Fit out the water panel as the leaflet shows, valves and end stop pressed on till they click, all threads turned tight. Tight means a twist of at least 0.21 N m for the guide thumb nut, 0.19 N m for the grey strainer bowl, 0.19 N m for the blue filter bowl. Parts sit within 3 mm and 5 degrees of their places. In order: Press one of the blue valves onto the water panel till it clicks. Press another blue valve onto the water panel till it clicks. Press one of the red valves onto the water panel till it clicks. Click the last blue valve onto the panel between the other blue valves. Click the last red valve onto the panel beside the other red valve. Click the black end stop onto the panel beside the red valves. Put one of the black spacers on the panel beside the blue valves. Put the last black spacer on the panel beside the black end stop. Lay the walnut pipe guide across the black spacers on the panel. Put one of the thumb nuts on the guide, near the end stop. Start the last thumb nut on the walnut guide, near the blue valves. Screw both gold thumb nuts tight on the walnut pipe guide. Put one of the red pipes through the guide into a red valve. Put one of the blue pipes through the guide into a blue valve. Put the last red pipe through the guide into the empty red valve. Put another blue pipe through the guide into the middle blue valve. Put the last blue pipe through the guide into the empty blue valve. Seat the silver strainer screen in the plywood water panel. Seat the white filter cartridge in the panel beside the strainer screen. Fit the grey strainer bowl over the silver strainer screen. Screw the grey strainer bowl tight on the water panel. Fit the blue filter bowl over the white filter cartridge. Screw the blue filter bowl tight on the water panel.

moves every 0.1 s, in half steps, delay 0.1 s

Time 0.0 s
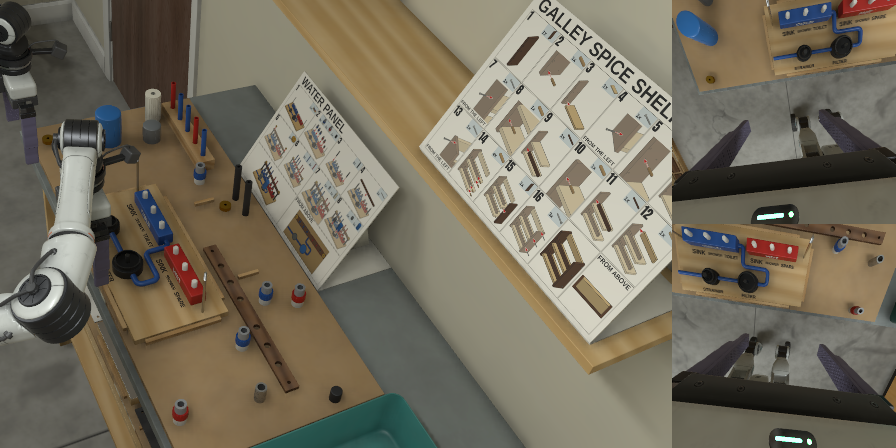C545 R436806516500600500547500412128e439751442 L390806588500600500547500412128e317736605

hold
B503500505
B510500518
B520501534
R501502506 B528501549
L499502504 B534502559
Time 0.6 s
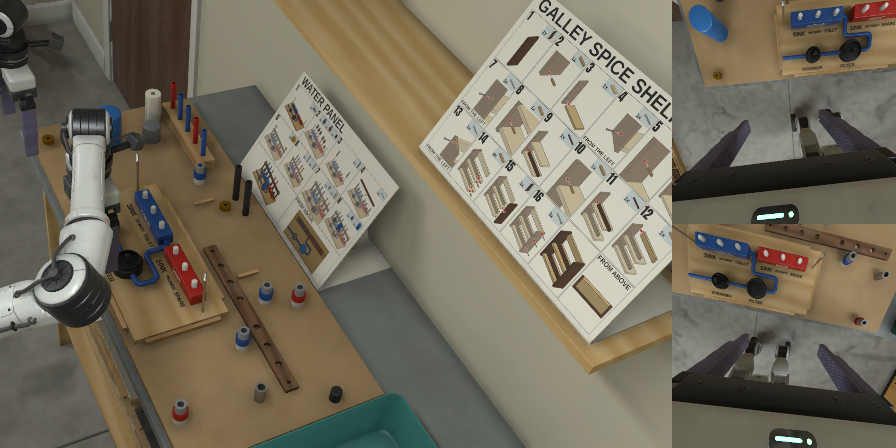C545 R439806530500600501556501417128e450751456 L387805597500600500556500417128e312736607

B536502564
B536502564
B533502559
B527501548
B519501534
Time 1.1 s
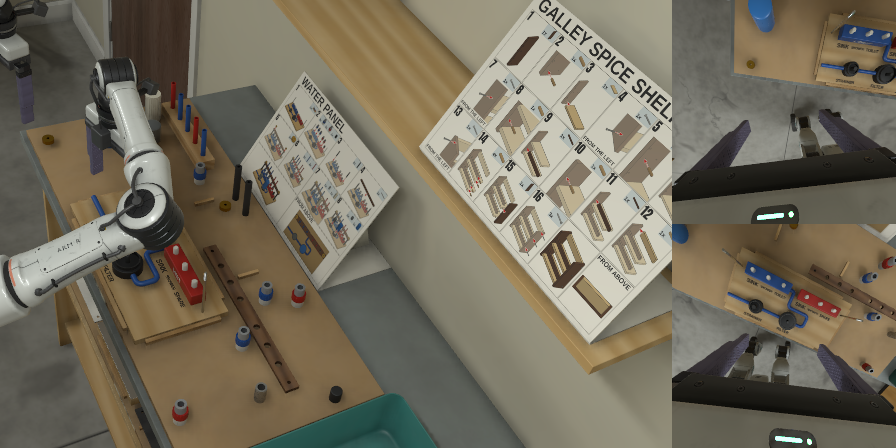C545 R442806563500600500572500431128e466751489 L376806617500600500572500431128e302736610

L500498497 B510500517
R501498494 B504500499
R502498496 L502500496 B507500481
B516500465
L505502503 B525499451
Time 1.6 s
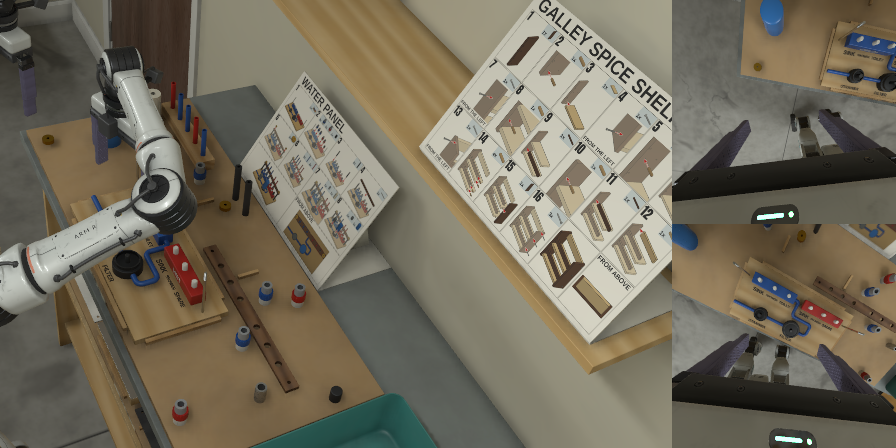C545 R445806567500600501572500431128e471751499 L379805621500600500573500431128e302736613

R504504502 B530498441
R503502497 L504500499 B532498436
B531498436
B529499441
B524499451
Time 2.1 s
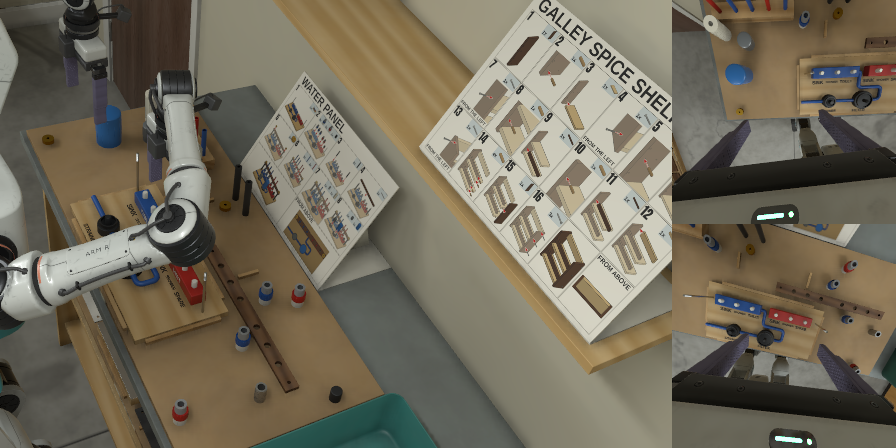C545 R470806555500600501555501416128e479751483 L419806623500600500555500416128e340736632

B517499466
L496498500 B508499483
R497498501
R496498502 L495500501
hold
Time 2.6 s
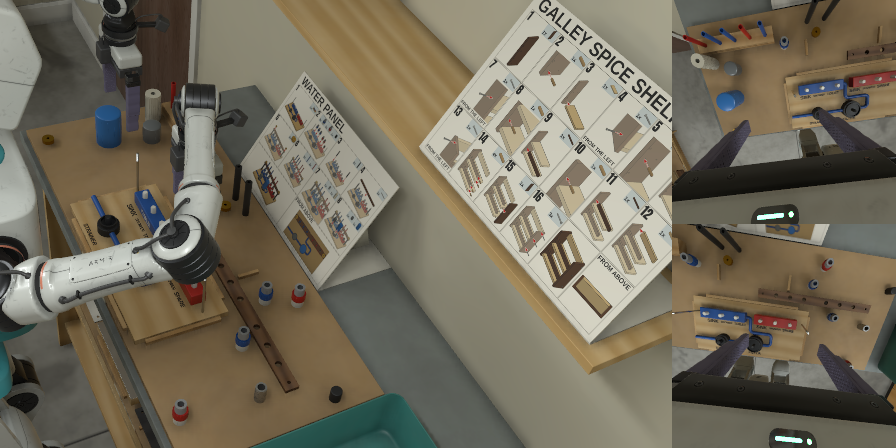C545 R478806549500600501547501412128e481752474 L433805621500600500547500412128e360736638

hold
hold
hold
hold
E499510
E496534
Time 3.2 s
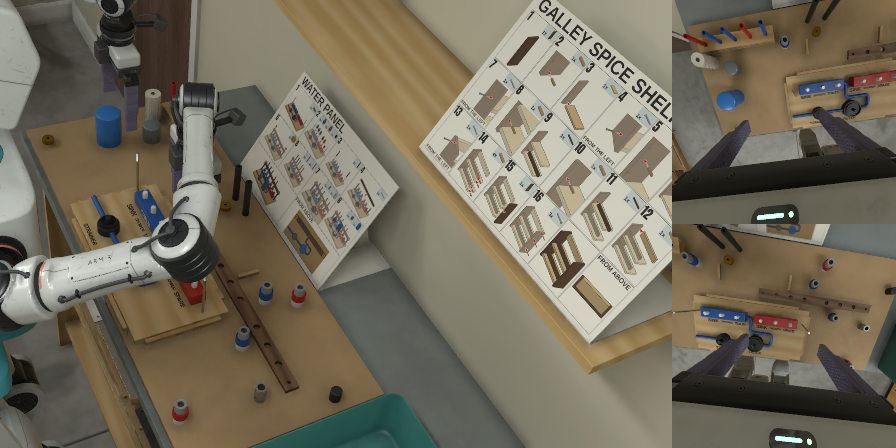C545 R478806549500600500547500412128e481751475 L433806621500600500547500412128e359736638

E493562
E492578
E492573
E495549
hold
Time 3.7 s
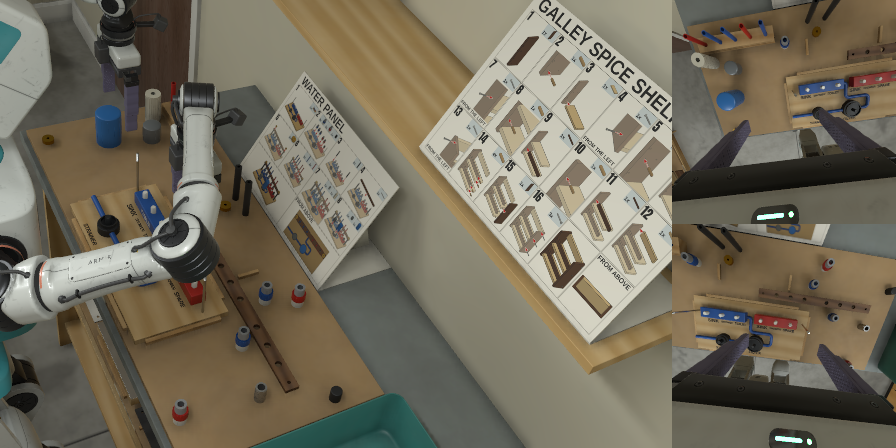C545 R478806549500600500547500412128e481751475 L433806621500600500547500412128e359736638

hold
hold
hold
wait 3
L499500502
L496498507500498500500
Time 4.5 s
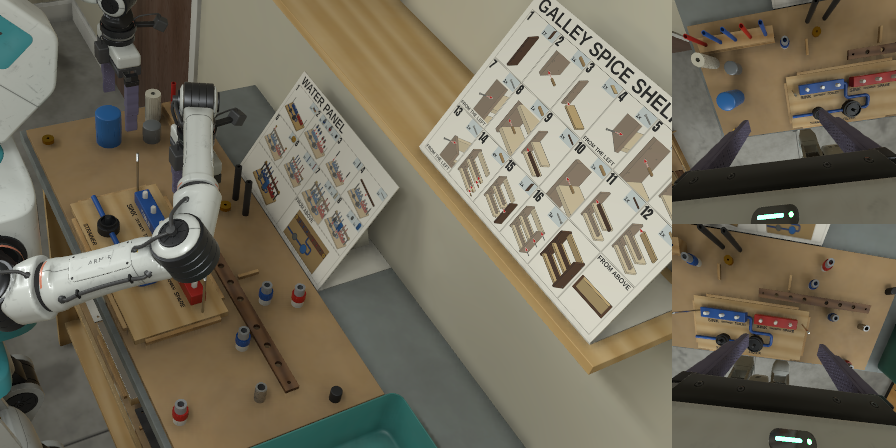C545 R478806549500600500547500412128e481751475 L433806621500600500547500412128e359736638

L491496516501494498500
L487492525504490497500
L481490531504488497500e472496497
L478490536504486497500e468496496
L474488540504484497500e462500498
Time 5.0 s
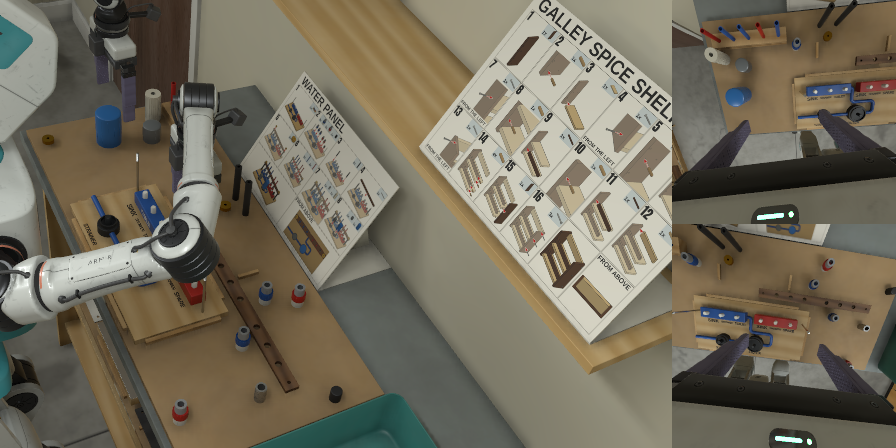C545 R478806549500600501547500412128e481752475 L429804627502600502554501416128e355736638

L466488546502482496500e457504500
L460490549502480496500e450508500
L457492550502478496500e447510501
L453494550500476496500e444514499
L449498548498476495500e441520500
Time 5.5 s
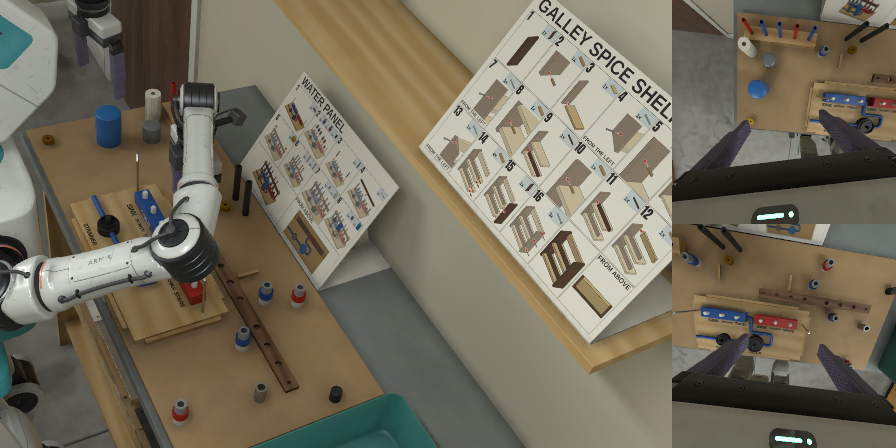C545 R478806549500600501547501412128e481751475 L419801641505600504569499428128e342738638

L449502545497476494500e441528500
L447508540496476495500e444534502
L449514532494478494500e447538501
L454520527491478495500e451542503
L457528520488480496500e456550506
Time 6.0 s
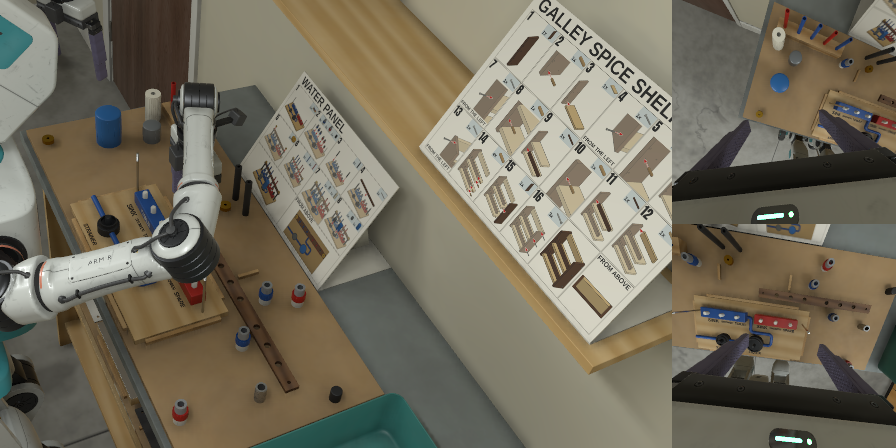C545 R478806549500600501547501412128e481752475 L405803651512599500583490446128e325747639

L466534513488484496500e462554507
L475538505487486495500
L483540498486490497500e478560511
L491542491486494497500e486562513
L502542483486496497500e496564516
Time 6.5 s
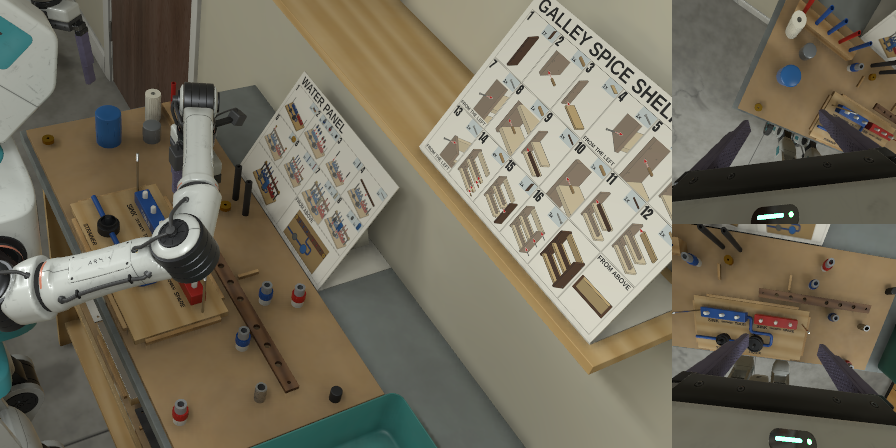C545 R478806549500600501547501412128e481752475 L397813653518598489589479459128e315764641

L511540476488500498500e510560519
L518538471488504501500e520558522
L526534469490506502500e530554525
L532530465493510501500e536546522
L535524464496512503500e541540522
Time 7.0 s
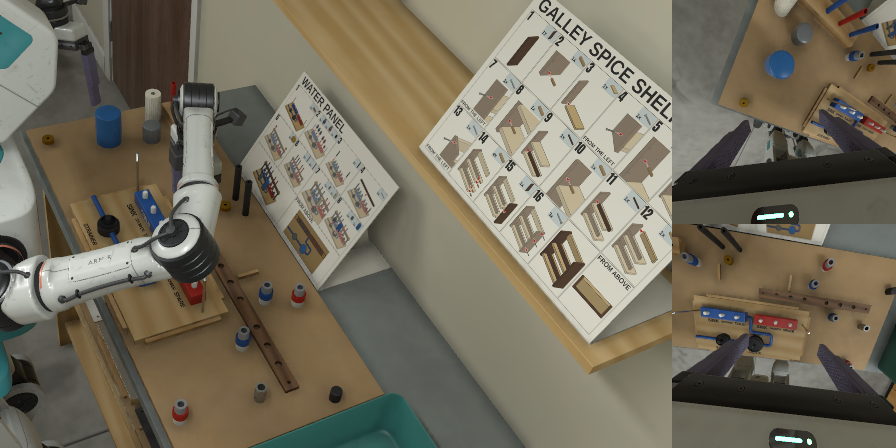C545 R478806549500600500547500412128e481751475 L402824646518596478588474460128e318780647

Re498496499 L535518464498512504500e546530520
L535514464501514503500e548520521
L538510464504516502500e555514520
L533506468505516503500e552506517
L529502472509514505500e549498515
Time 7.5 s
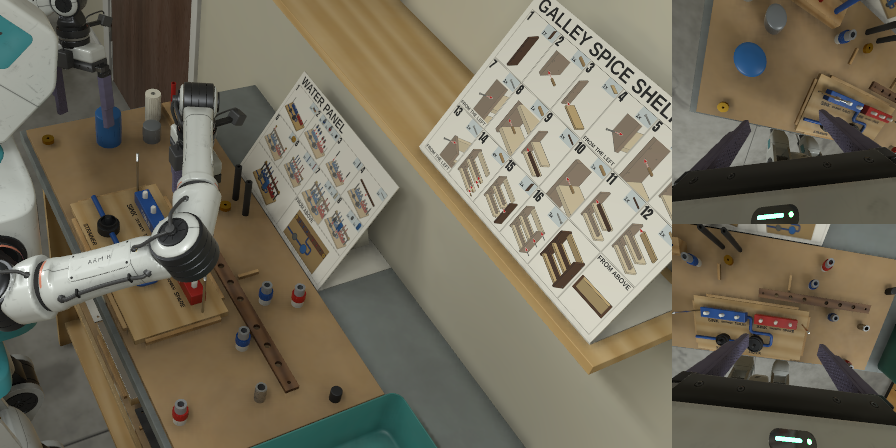C545 R478806549500600500547500412128e481751475 L413828635511597477582477447128e334788653

Re500502500 L527500476511514506500e548490512
L524498481511512506500e546486511
L519496485512510504500e539484507
Re499496497 L517494486512510504500e534482505
L515494490512510504500e530480503
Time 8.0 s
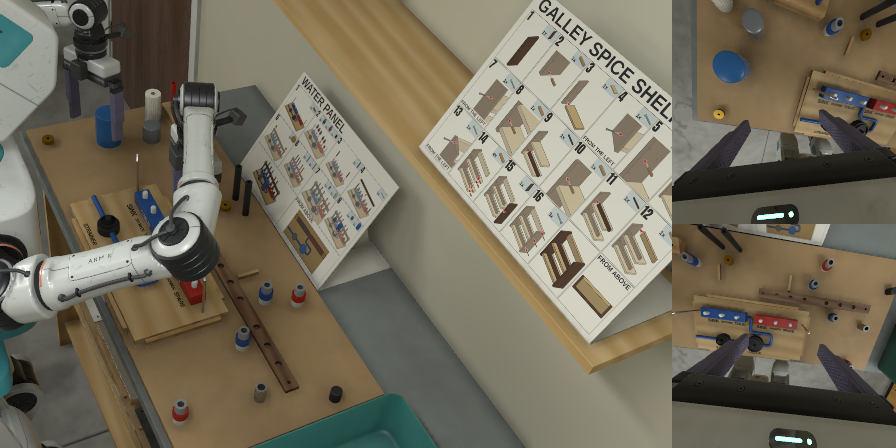C545 R478806549500600500547500412128e481751475 L418828630505599485576487437128e344785655

L513494493512508502500e527478501
L509494496512506502500e525482500
L506494497512504504500e525484500
L507494499510504503500
L506496501506504501500e510484498
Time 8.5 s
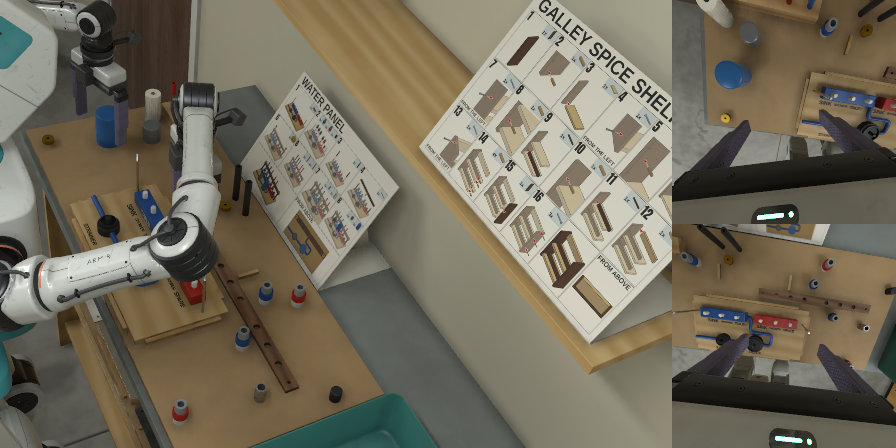C545 R478806549500600500547500412128e481751475 L421826629500600498572498431128e353779656

L503496499504502500500
hold
hold
hold
R516498483500500500460 L520494504500498500460
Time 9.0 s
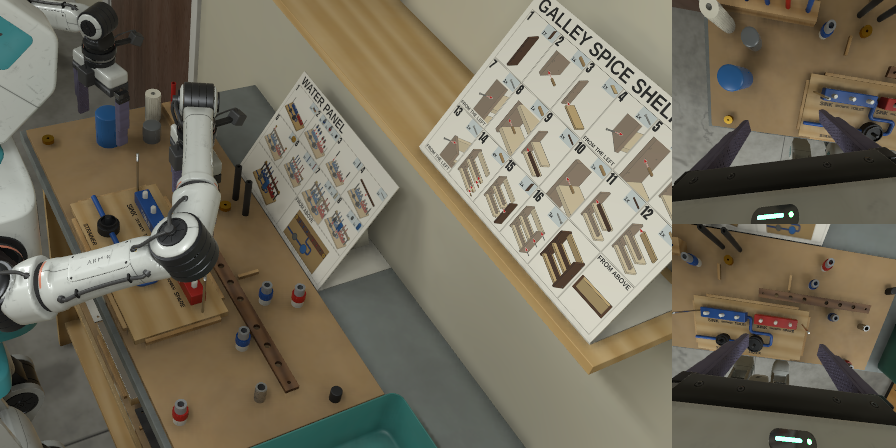C545 R478806549500600500547500412128e481751475 L422825629500600500572500430128e354778655

R532498465500500500460 L545488506500496500460
R550512450500500500460 L569494507500492500460
R560528439500500500460 L583502510500490500500
R562542436499500502460 L593510513500490500460
R562550436500500500467 L599518514503488499460
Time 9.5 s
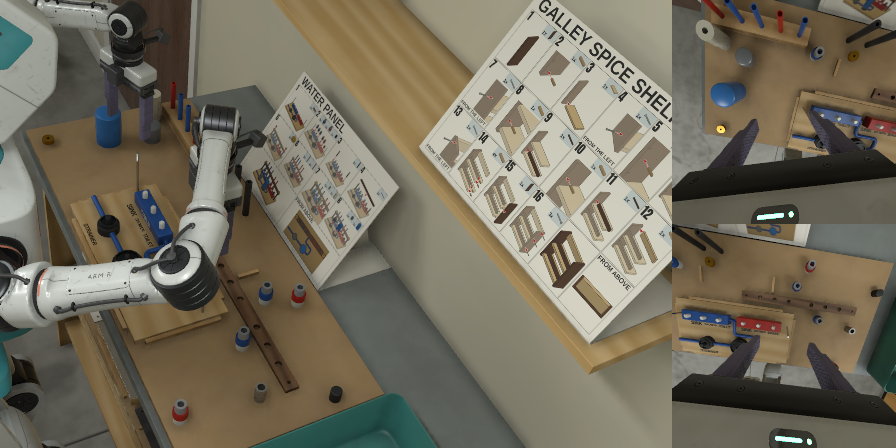C545 R492811535500600501547501412088e483757461 L441825631499600499577500436078e372776653

R560562439498500499500 L601524515503488499477e581498476
R555572443 L597530514501488498500e579502472
R547580450 L594538514501488498500e574506467
R539586457 L588544513501490498500
R529584470 L574548510502492496500
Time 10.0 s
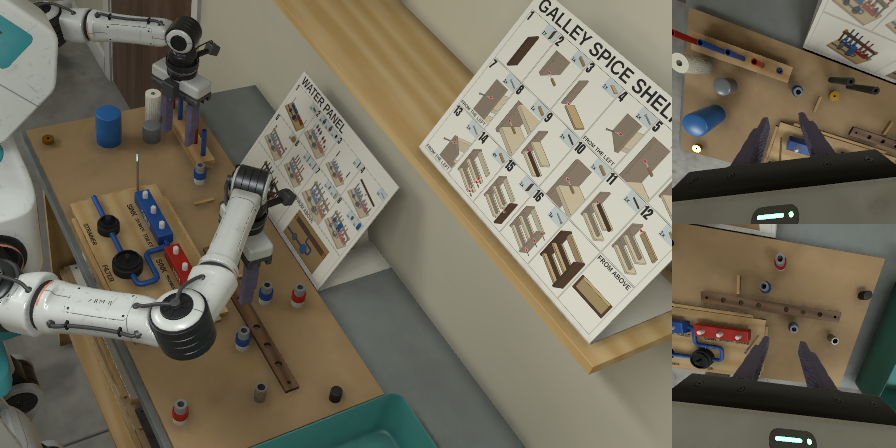C545 R505829521500600500547500412055e484766450 L465832635499600499583501444055e390777647

R518576483 L554552509502494496500
R509564491 L535550507
R505550496e500512496 L519544503501498498500
R501528498 L508534502
L502522501
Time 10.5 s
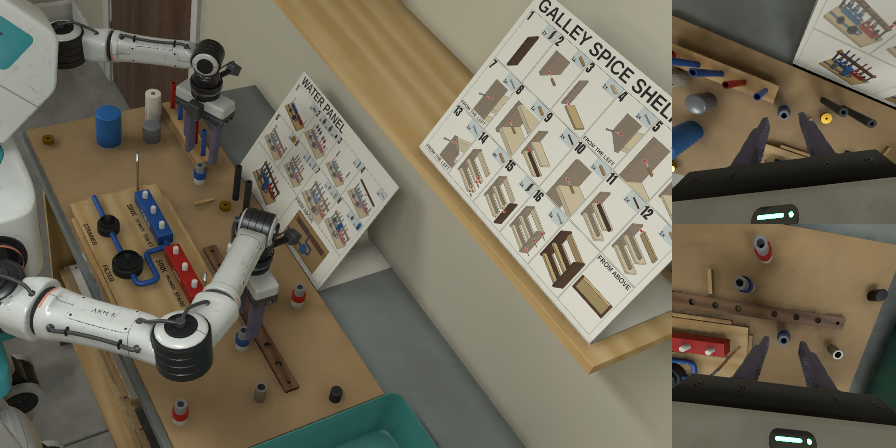C545 R509848517500600500547500412055e484775447 L476845636499600500585500447055e401782640

L499512502
L499508502
R500500500 L500504500
hold
hold
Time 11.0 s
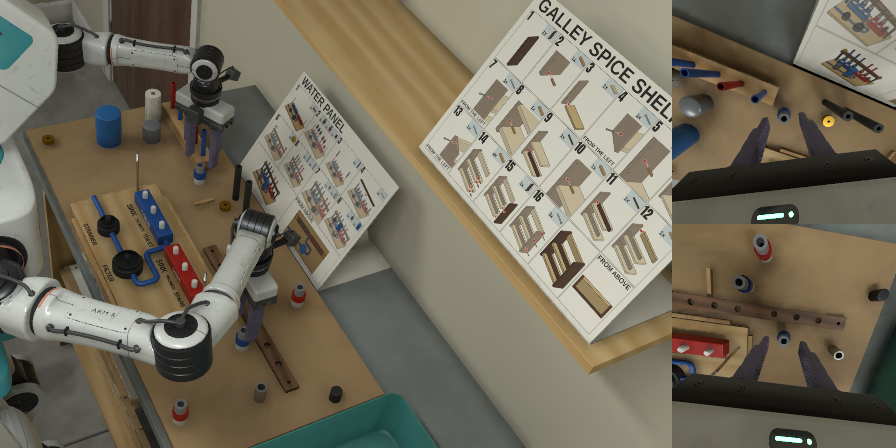C545 R509848517500600500547500412055e484775447 L476848636500600500585500448055e401784640

L499516497
L499534497
L498540499
L500538500
L500536500e500510500
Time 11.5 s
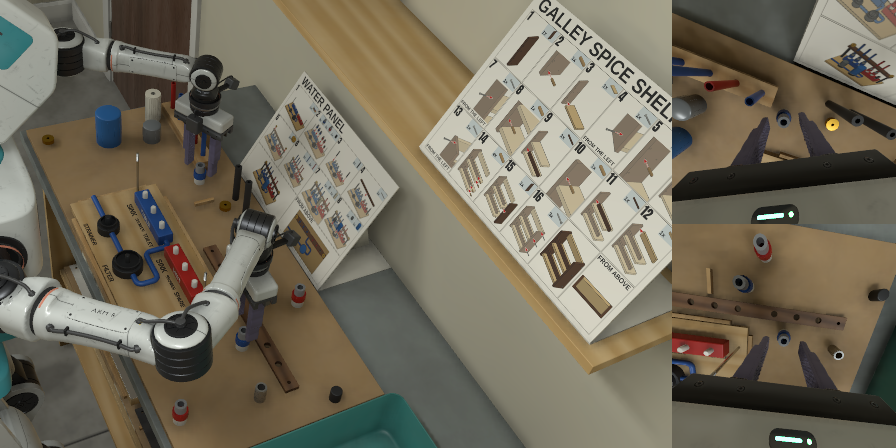C545 R509848517500600500547500412055e484775447 L476855636500600500585500448055e401787641

L500534500
L500520500
hold
hold
L500500500500500500460
L500500500500500500460
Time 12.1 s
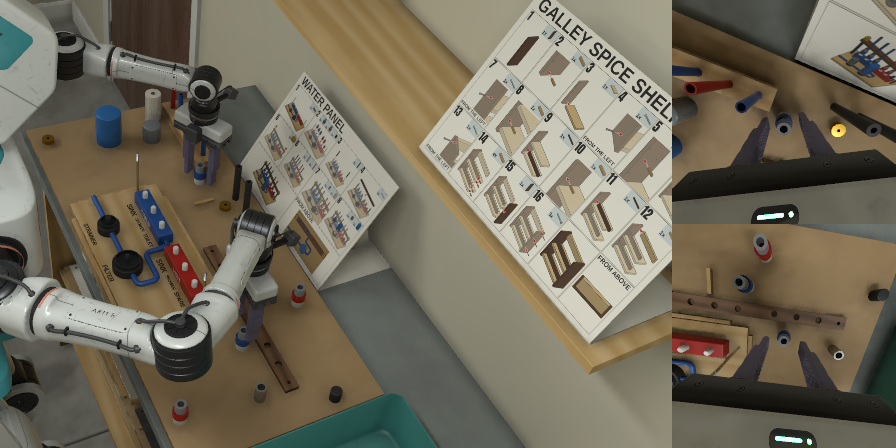C545 R509848517500600500547500412055e484775447 L476861636500600500585500447055e401789640

L500500500500500500460
hold
L500500500500500500460
L500500500500500500490
L500496500500500500490
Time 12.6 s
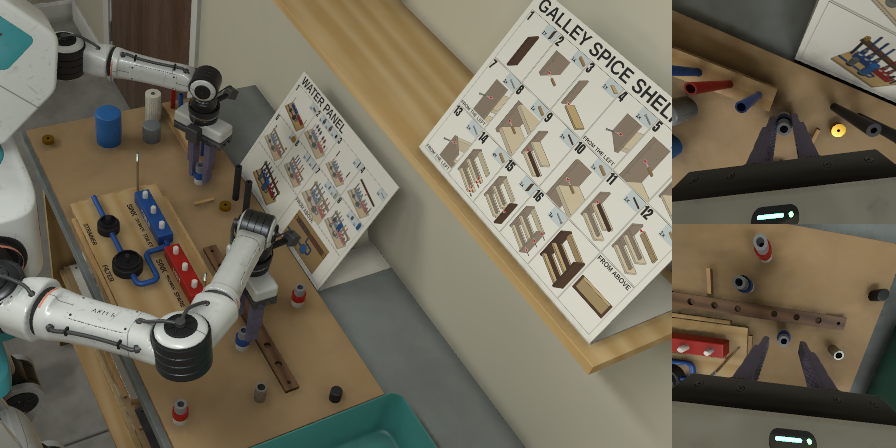C545 R509848517500600500547500412055e484775447 L476861636500600500585500447028e401789640

L498478499500500500490
L496460495
L486444483
L474436472
L464434462
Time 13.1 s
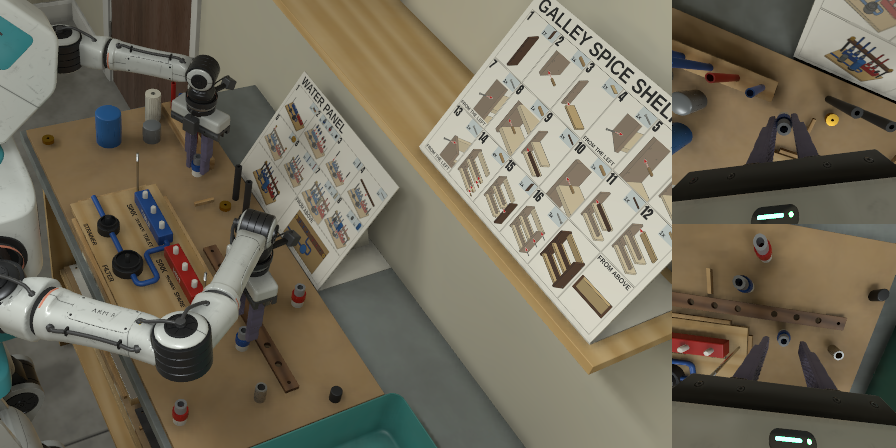C545 R509848517500600500547500412055e484775447 L474851633500600500585500447028e399786642

L454440450e471466516
L447446442e471472516
L442456439e472480514
L441468437
L441482437
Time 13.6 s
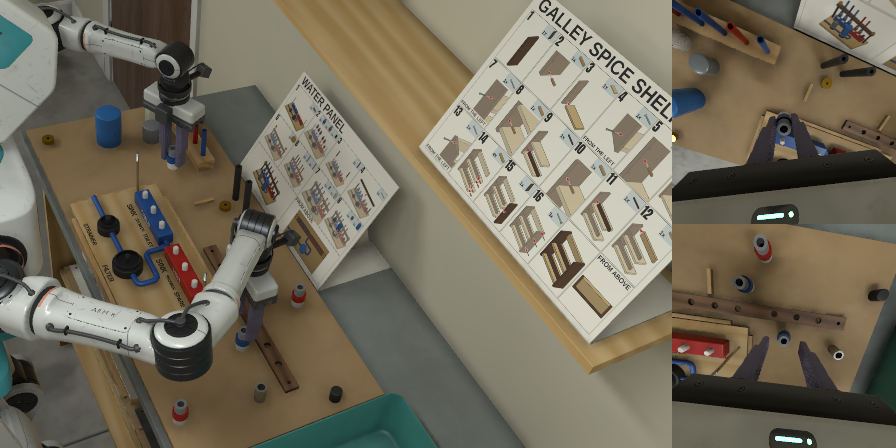C545 R509848517500600500547500412055e484774447 L460836619501600501585500447028e391779646

L449498443
L458514455
L473528470
L486534483
L494530494
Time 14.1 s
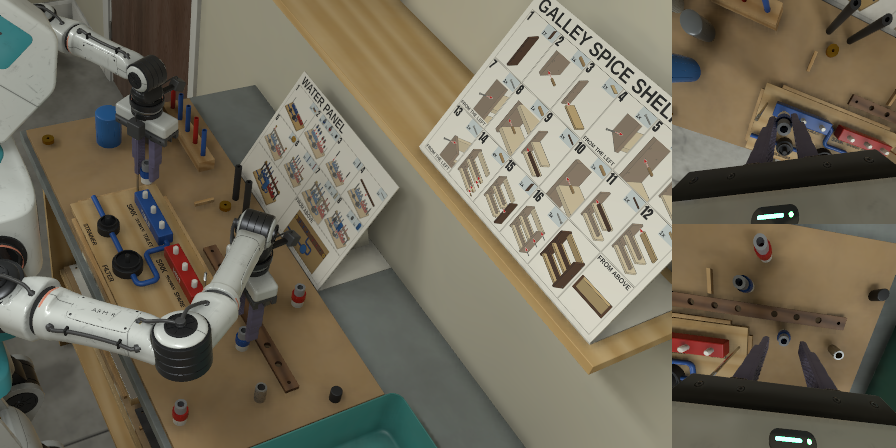C545 R509848517500600500547500412055e484774447 L449839607500600500585500447028e387779649

L498520499
L500512500
L500508500
hold
hold
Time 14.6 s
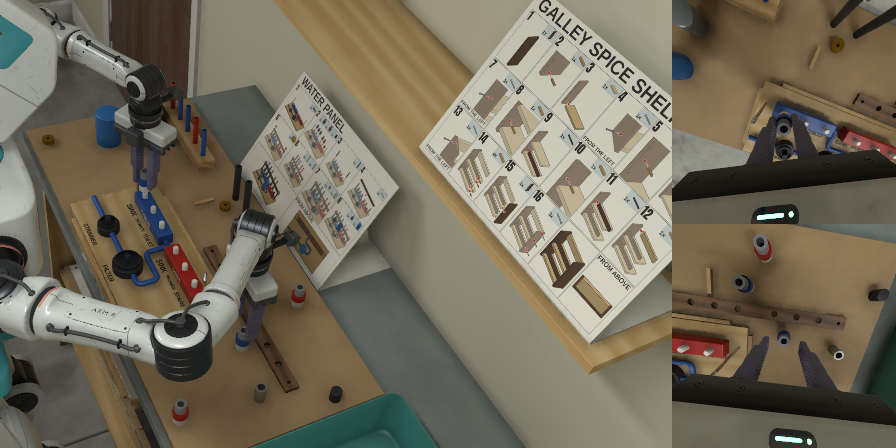C545 R509848517500600500547500412055e484774447 L448843606500600500585500447028e386782649

hold
L503506499
L503510499
L500512500
L500512500
L500512500
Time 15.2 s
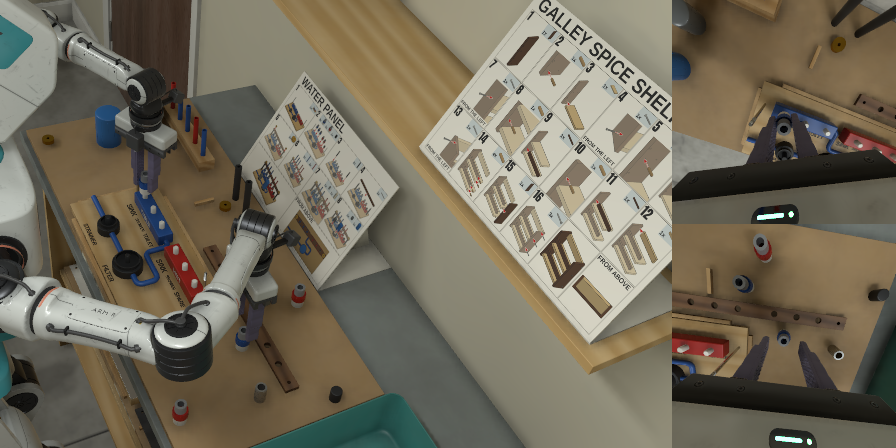C545 R509848517500600500547500412055e484774447 L448845606500600500585500447028e387783649

L500512500
L500508500
hold
hold
L500514500
L500524500
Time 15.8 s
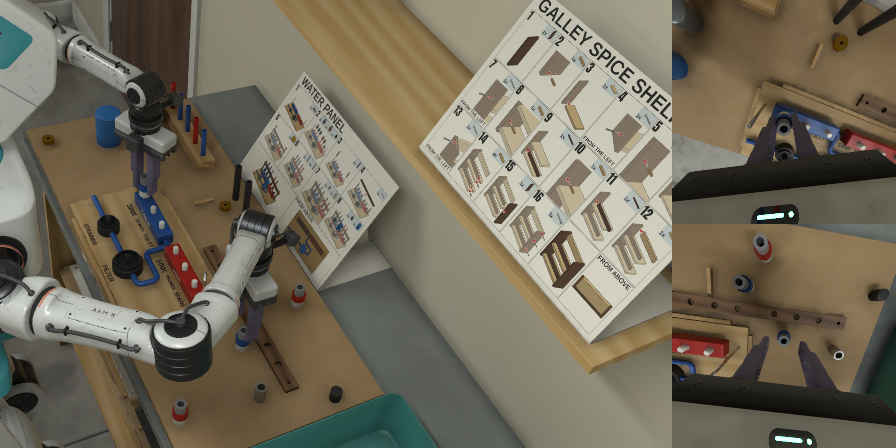C545 R509848517500600500547500412055e484774447 L448847606500600500585500447028e387784649

L502528501
L500532500
L500532500
L500522500
L500510500e499498502
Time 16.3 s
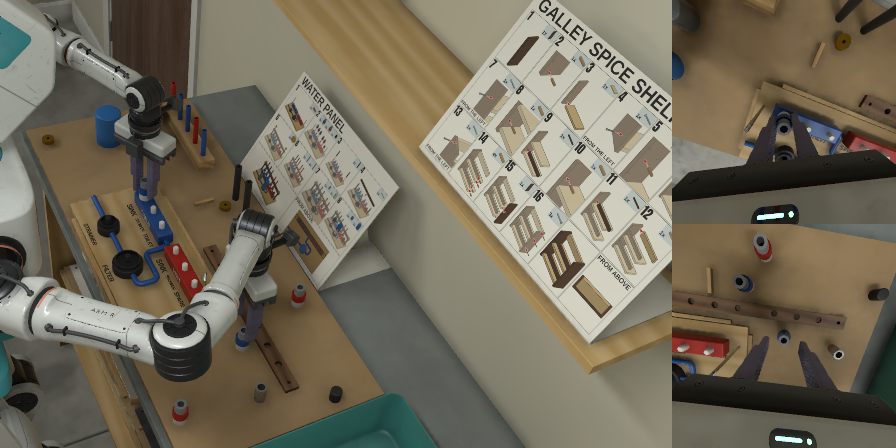C545 R508848517500600500547500412055e484774447 L448849606500600500585500448028e387785649

L500500500e497492501
L500496500
hold
hold
hold
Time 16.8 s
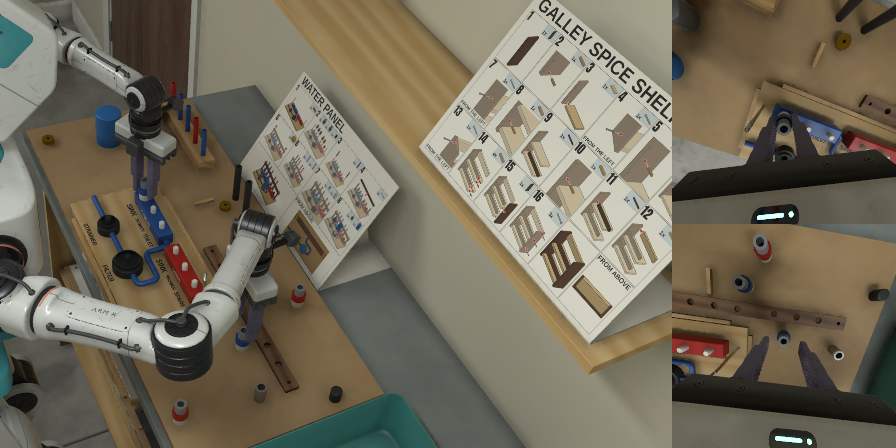C545 R509848517500600500547500412055e484774447 L448849606500600500585500448028e386784649

R502518501
R502534501500498500500
R500540500
R500538500
R500538500
